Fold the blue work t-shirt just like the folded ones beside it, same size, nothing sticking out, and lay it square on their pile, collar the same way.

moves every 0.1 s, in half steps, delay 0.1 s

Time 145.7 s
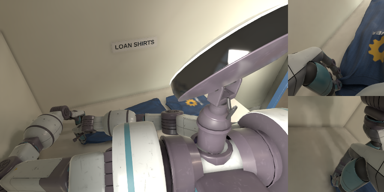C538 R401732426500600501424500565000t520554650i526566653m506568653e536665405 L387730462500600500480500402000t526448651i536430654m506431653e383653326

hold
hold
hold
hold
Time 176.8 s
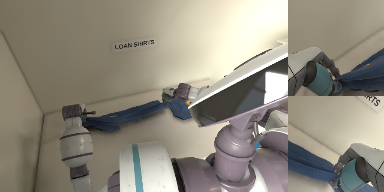C538 R539700486494598518468481593002t522550651i529573654m505571653e655651401 L401699447493598518532519407002t524451652i532428654m505430654e440707318

R484458524508500504500m501490495 L484458524508500502500
R486458524508500502500 L484458524508500502500
R486464522506500502500 L486462522506500502500m502511494
R486466520506500502500 L486466522506500502500
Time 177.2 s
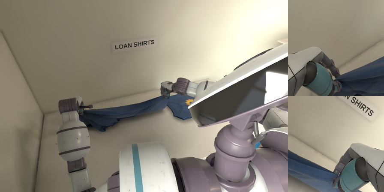C538 R535690492492597523468476592002t521550651i526573654m505571653e652648403 L398689453492597523532524408002t524451652i532428654m505430654e437703323

R486466518506500502500 L486468522506500502500
R488470518506500502500 L486472520506500502500t502466484
R488476516504500502500 L488474518506500502500
R490480514504500502500 L490480514504500502500
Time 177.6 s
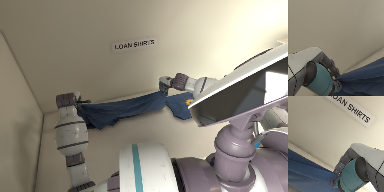C538 R532683496491596527468471590002t521550651i526574654m505571653e649646405 L395682458491596527531528409002t524451652i533428654m507430654e435700328

R494488508 L494488508
hold
hold
hold
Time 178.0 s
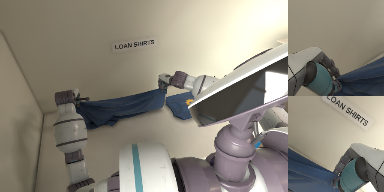C538 R531680498490595529469470590002t521550651i526574654m506571653e648646406 L393679460490595528531530410002t524451652i533428654m507430654e434699330

hold
L500500500
hold
R500498502 L498498502
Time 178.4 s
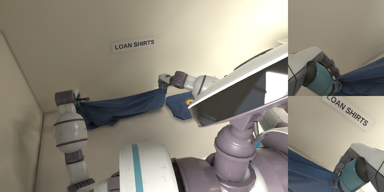C538 R531680498490595529469470590002t521550651i526574654m505571653e648646406 L393679460490595529531530410002t524451652i533428654m507430654e434699330

R496488506e496490506 L496488506502500502500e502498512
R492478510502500502500e494486510 L492478512504500502500
R488470514504500502500e490486508 L488472516504500502500
R488468516506500502500e488490508 L486466518504500502500
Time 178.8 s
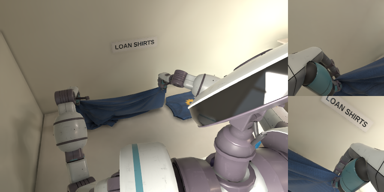C538 R530677499490595529469469590002t521550651i526574654m505571653e647644407 L392677461489595530531532410002t524451652i533428654m507430654e435698332

R486460518506500502500e486486510 L484460518506500502500
R488464518506502502500e486488510 L486464520506500502500
R486456520506502502500 L484456524508500502500
R484454522506500502500 L484452524508500502500
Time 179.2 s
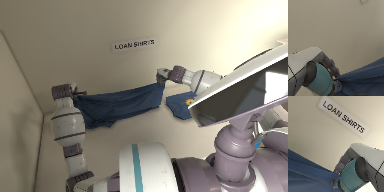C538 R527670503489594533469465588002t521550651i526574654m505571653e644641409 L389669466488594533530535411002t524451652i533428655m507430654e433694337

R482452524508500502500 L482452524506500502500
R484448524508500504500 L482450526508500502500
R484444524508500504500 L482446528508500504500
R482444524508500504500e482476514 L482444528508498504500
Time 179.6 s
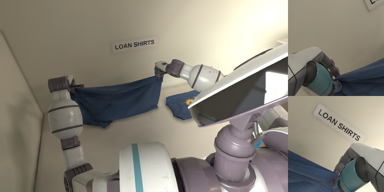C538 R523659509487592538470460587002t521550651i526574654m505571653e640638412 L386658471487592538530540413002t524451652i533428655m507430654e430689343

R482442526510500504500 L480440528510498504500
R484442526510500502500 L482442528510500502500
R484442526508500502500 L484442528508500502500
R484442526506500504500 L484442530508500504500
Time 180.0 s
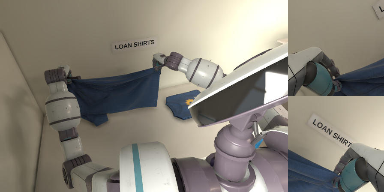C538 R520647515485589543471454584002t521550651i526574654m505571653e636633415 L382646478485589543530546416002t524451652i533428655m507430654e428682350

R484442526506500504500e478470512 L484442528508500504500
R486442526506500502500 L484444528506500502500
R486442524508500502500 L484442526506500502500
R486448522506500502500 L484448524506500502500
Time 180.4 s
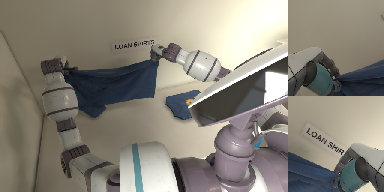C538 R516634521484587547472450582002t521551651i526574654m505571653e631627418 L378633485483587547529550418002t524451652i533428655m507430654e426674357

R488450522506500502500 L486448524506500502500
R488448520506500502500 L488448524506500502500
R492454520506502502500e484474508 L488452522506500502500
R490458518506500502500 L490458520506500502500
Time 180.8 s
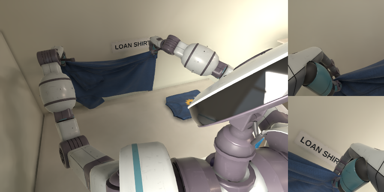C538 R513623526483585550472447580001t521551651i526574654m505571653e626622420 L375622490482585550528553420002t524451652i533428655m507430654e424666364

R492458516504500502500 L492460518506500502500
R492462514504500502500 L492462516506500502500
R494466514 L492466514
R494474510504500502500 L494472512504500502500
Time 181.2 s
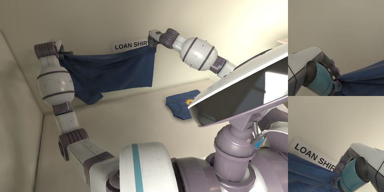C538 R512614530482583553473444578001t521551651i526574654m505571653e623618421 L373613494482583553527556422002t524451652i533428655m507430654e424660368

R498484506
L500496502
hold
hold
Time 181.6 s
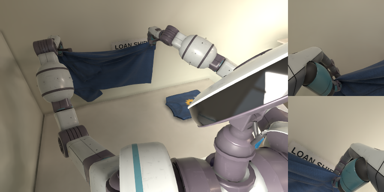C538 R511611531481582554473443578001t521551651i526574654m505571653e621616422 L372610496481582554527557423002t524451652i533428655m507430654e424657370

hold
hold
hold
R500500498
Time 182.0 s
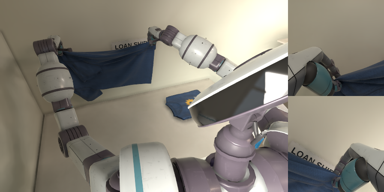C538 R511610531481582554473443577001t521551651i526574654m505571653e621616422 L372610496481582554527558423002t524451652i533428655m507430654e424657370

hold
hold
hold
hold
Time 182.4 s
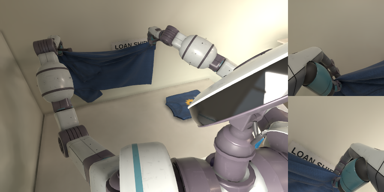C538 R511610531481582554473443577001t521551651i526574654m505571653e621616422 L372610496481582554527558423002t524451652i533428655m507430654e424657370

hold
hold
hold
hold
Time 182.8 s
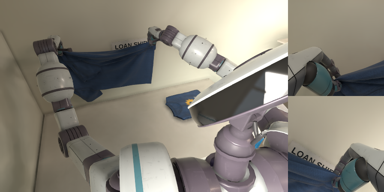C538 R511611531481582554473443577001t521551651i526574654m505571653e621616422 L372610496481582554527558423002t524451652i533428655m507430654e424657370

hold
hold
R502512498 L500512498
R502524496 L500524496
R502534496 L502534494
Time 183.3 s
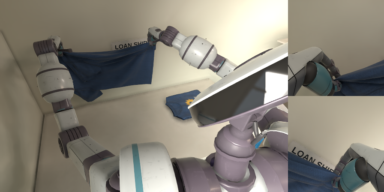C538 R511612531481582554473443577001t521551651i526574654m505571653e621617421 L372611496481582554527558423002t524451652i533428655m507430654e424657369

R502532496e510512496 L502530494500500500500
R502532492 L502532492e510522490
R504532490500500500500 L504532490e510524490
R506536488 L506536488498500500500
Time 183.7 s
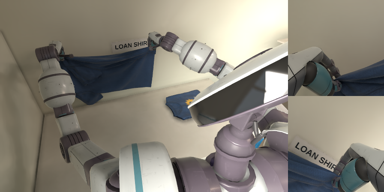C538 R511619529481582554473442577001t521551651i526574654m505571653e623620421 L373618494481582554527557423002t524451652i533428655m507430654e425662367

R506534488498500498500 L504534488
R504530484 L506532484498500498500
R506536480498500500500 L508536480
R510538476496500500500 L508536476498500500500
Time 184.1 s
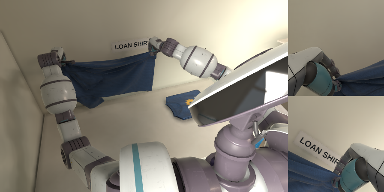C538 R512627526482583553473444578001t521551651i526574654m505571653e626625419 L374626491481583553527556422002t524451652i533428655m507430654e426668363

R510534474 L510536474498500500500
R512536470 L512534470498500498500
R511538466498500498500e528518490 L511540466496500498500
R513538462e528516490 L511538462
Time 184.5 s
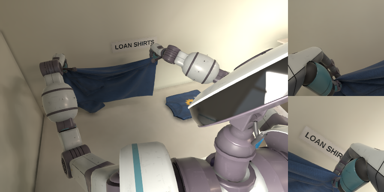C538 R515635520482583552473445579001t521551651i526574654m506571653e630631417 L376634485482584552528555421002t524451652i533428655m507430654e427675357

R515536462496500498500e530518488 L513536460498500500500
R515540458e528522486 L515538456498500498500
R515538456 L517538456496500498500
R517540452496500500500 L517538454
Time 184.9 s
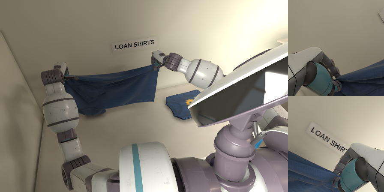C538 R518643511483585551472447580001t521551651i526574654m506571653e637635414 L379643476482584551528554421002t524451652i533428655m507430654e428684348

R519540452 L517540452496500498500
R519542452496500498500 L517542450
R517542452e530518484 L517542452496502498500
R517544452496500498500e530516482 L517544452
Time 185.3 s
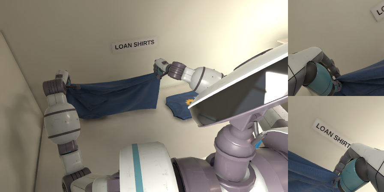C538 R521651502483586549472448581001t521551651i526574654m506571653e643641410 L382650467482585549529552420002t524451652i533428655m507430654e430691338

R515546452e526520480 L517544452496500498500
R515544454496500498500 L515544454
R515548456496500498500 L515546456496500498500
R515548456496500498500 L515548456496500498500e519530456
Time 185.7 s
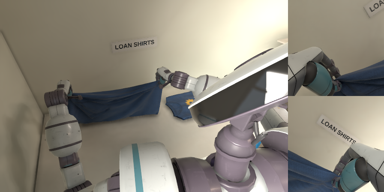C538 R525662490484587547471450582001t521551651i526574654m506571653e649645406 L386661455483587547529550418002t524451652i533428655m507430654e433699327

R517548456 L515548456496500498500e521530456
R517548456496500498500 L517548456496500498500e521528452
R517548456 L515546456496500500500e519524452
R515546456496500500500 L515546456496500500500e519522450
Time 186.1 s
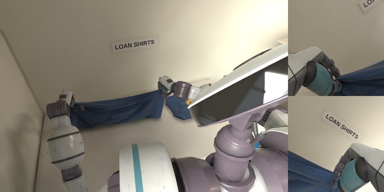C538 R529672481485588545471453583001t521551651i526574654m506571653e655651401 L390672446484588545530548417002t524451652i533428655m507430654e437705317

R515552456494500498500 L515550456494500498500e521522448
R515548458 L513548456e521520450
R515548456496502498500 L515546456496500498500e523518448
R515550454 L517550454e525518448
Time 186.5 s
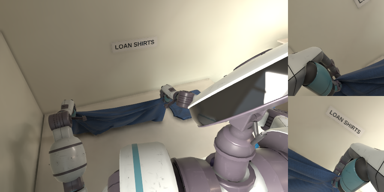C538 R532683471485589542470455584001t521551651i526574654m506571653e659655395 L393682436485589542530545416002t524451652i533428655m507430654e442710305

R515542458496500498500 L515544456496500498500e525516450
R515548456 L515548456e523514450
R515544458496500498500 L515544458496500498500e525512450
R515548456496500498500 L515546456496500498500e525510450
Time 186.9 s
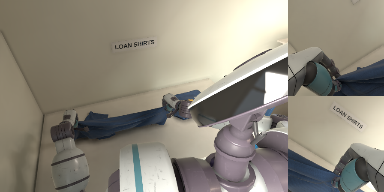C538 R535693461486591540470458586001t521551651i526574654m506571653e663660390 L397692426486590540530543415002t524451652i533428655m507430654e448714294

R515542458496500500500 L513542458496500500500e525508450
R515546456 L515544456e527508450
R515542460498500498500 L515542458498502498500e529508450
R515544458 L515542458
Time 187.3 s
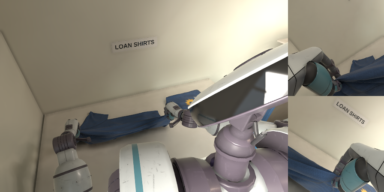C538 R539703452487592538470460587002t521550651i526574654m506571653e667664384 L400702417486591538530541414002t524451652i533428655m507430654e454716282

R513538460 L513538460
R513538460e516512476 L513538460498500500500
R513538460498500500500e516510478 L513538462
R513536462e516510476 L513536464
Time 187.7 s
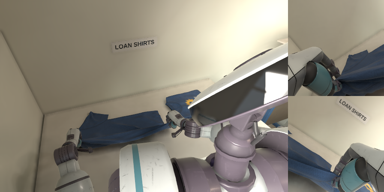C538 R542711443487592538470460587002t521550651i526574654m506571653e671667379 L403710408487592537530540413002t524451652i533428655m507430654e460717271

R515538464e514512476 L513538464498500498500
R513534466 L513532464
R511536464498500498500 L511534464
R511530466 L511530466
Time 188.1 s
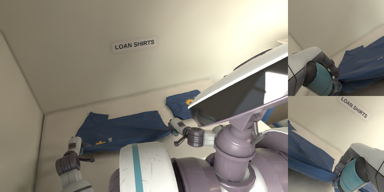C538 R545719435487592537470461587002t521550651i526574654m506571653e674670373 L406718400487592537530539413002t524451652i533428655m507430654e466717262

R512530468 L510530468498500500500
R512530470t505531485 L510530470
R512528472498500500500 L512528470e505486456
R510526472i503475490 L512526472e487478446
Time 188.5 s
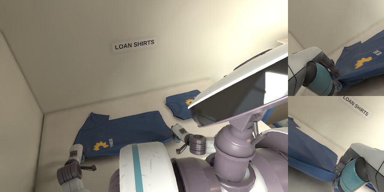C538 R547726428488592536470462587002t521550651i526574654m506571653e676673368 L408725393487592536530538413002t524451652i533428655m507430654e470716253

R510524472 L510526472e491478452
R508524474 L508524474498500498500e505486466
R508522478m501489495 L508520478e512492476
R508524478 L510522478e514494476
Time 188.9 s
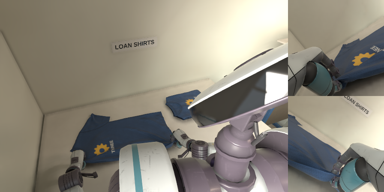C538 R549731422488593536469462587001t524550651i533572654m506571653e678674364 L410730387488593535531538413002t524451652i533428655m507430654e470712244

R508518480498500500500t502532485 L508520480e514494478
R506508488 L504508488e508496488
Le502498496
L500502500
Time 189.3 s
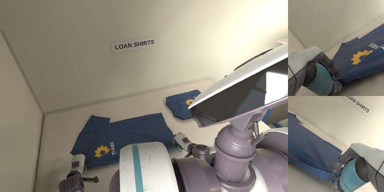C538 R550734419488593535470463588001t524550652i533572655m506571653e679675361 L411733384488593535531537412002t524451652i533428655m507430654e473711240

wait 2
R500500500
hold
Rt501528487i496478491m500490496 Lt501470487i496522491m500509496
R500500502502500500500t499514495i497487496m500495499 Lt499484494i497513495m499505498
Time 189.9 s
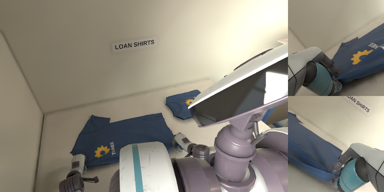C538 R550734419488593535470463588001t524550652i533573655m506571653e679675361 L411733384488593535531537412002t524451652i533428655m507430654e473711240

R500498500t498496500i498499499m500503500 Lt498502500i498501499m499497500
R502498496t498492502i500501500m500503501 L502498498t499507501i501498500m500497501
R502498494t498491502i499502500m500504501 L502496496t499508501m500496500
R502496494t499493501i500503500m500503501 L502496494t499507501i500497500
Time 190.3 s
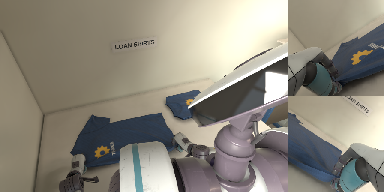C538 R550734419488593536470462587007t522545652i530573654m506573654e679675361 L412733384488593535531537412006t522454652i530427654m506428654e473711240

R502496494t499495500i500504500m500504500 L502496494t499505500i500497500m500496500
R502496494t500498500m500502500 L502496494t500502500
R502496494m500502500 L504496492t500502500i500497500m500497500
R502494494e504492504 L504494492
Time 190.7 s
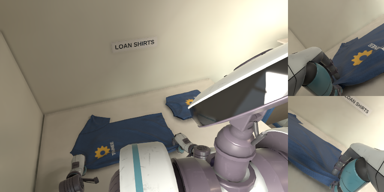C538 R551733417488593536470462587018t521538654i530577655m505577655e680675360 L412732383488593535531537412017t521461653i530424654m506424654e473710238

R504494492498500500500t500498500i500503500m500503500 L502494494t500503500i500497500m500497500
R502492494496500498500 L500492496498500500500
R502490494496500498500i500502500 L502490494496500500500t500503500i500497500m500497500
R502484494496500498500 L502486492496500498500
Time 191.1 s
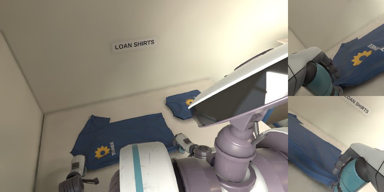C538 R551732416488593534469464588022t521537654i530580655m505579655e681674361 L413731381488593535531537412022t521463653i530421654m506421654e473710237

R502480492494500498500t501498500i500502500m500502500 L502480492494500498500t500503500i500497500m500497500
R502476492492500498500 L502474492492500498500
R502468494492500496500t500497500m500502500 L502468496490500496500t500503500i500497500m500497500
R500460500492500496500t500499500 L502460500490500496500
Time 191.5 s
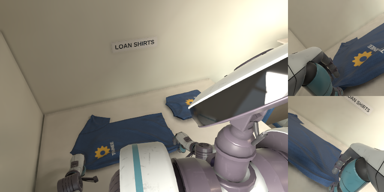C538 R552728414489595531469468589026t521535654i530582655m505581655e681672362 L413727379489595531531533411028t521466653i530418654m506418654e471709237

R496452510490500496500t500498500i500502500m500502500e496476532 L498452508490500496500t501503500i500497500m500497500
R492446520488500496500e491470544 L494446518488500496500t501502500
R487444538486500494500t500497500i500502500m500502500 L486446532486500496500t500503500i500497500m500497500
R481448552486500494500t500499500 L483450546486500494500t500501500i500499500
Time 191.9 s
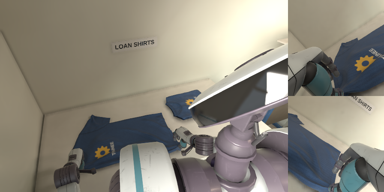C538 R552719415491596525468474591029t521533654i530583655m505583655e680667368 L413718380491597525532526409033t521469653i530415654m506415654e462709243

R475458568486500494500t500498500i500502500m500502500 L477460562486500494500t500504500i500497500m500497500
R471470582486500496500t500495500i500505500m500505500e459476561 L473470576486500494500t500506500i500494500m500494500
R467478595486500496500t500491500i500508500m500508500e453476561 L469480586486500496500t500510500i500491500m500491500
R466484605488500496500t500489500i500510500m500511500e445480559 L467488597488500496500t500510500i500491500m500491500
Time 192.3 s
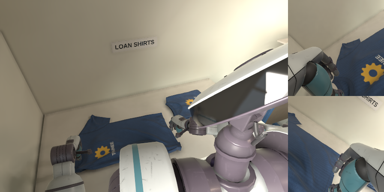C538 R547709429496599514467486593035t521530654i530586655m505586655e673662381 L408708393495599513533514407041t521473653i530411654m506411654e444709262

R462492607490500496500t500490500i500509500m500510500e441486555 L466496601490500496500
R462502607490500496500i500506500e439490551 L464504599490500496500
R466506601492500498500e443492543 L465508593492500498500t500501500
R469512590496500500500e449496535 L471512584496500498500
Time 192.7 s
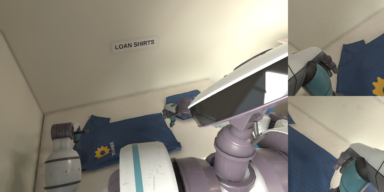C538 R539707451499600504467496594058t521519654i530597655m505598655e660659393 L401707413498600504533504406060t521482653i530402654m506402654e431705287

R475518574498500500500e454500527 L477516570
R479518560498500500500e460502521 L483518554498500500500
R487512538 L489512534
R496508516 L496508514
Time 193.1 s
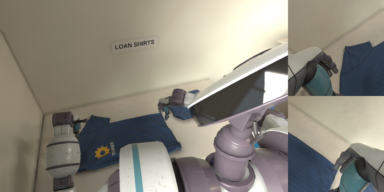C538 R533710468500600500467500594060t521518654i530598655m505599655e650658400 L396710429500600499533500406060t521482653i530402654m506402654e427702303

hold
hold
hold
hold
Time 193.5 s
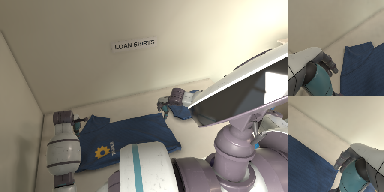C538 R532711470500600500467500594060t521518654i530598655m505599655e648658400 L395710430499600500533500406060t521482653i530402654m506402654e427702304

hold
R500502502 L502502502
L502502500
hold
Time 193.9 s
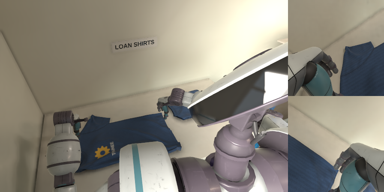C538 R532711470500600500467500594060t521518654i530598655m505599655e648658400 L395711431499600500533500406060t521482653i530402654m506402654e427702304

hold
R498502500 L500502502
R498512502 L500512502
R498522504 L498522504
